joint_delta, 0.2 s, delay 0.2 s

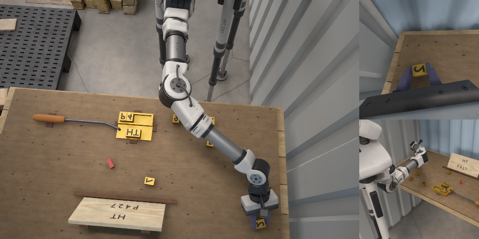R joints -18 92 -104 61 -117 48 57, 794 584 832, 53 44 -73, 63 -77 -1, 36. Torso joints 577. Base. Camera 923 332 1878, -31 -15 -94, -44 90 0

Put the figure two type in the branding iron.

R583578485686457627720490 B500500500
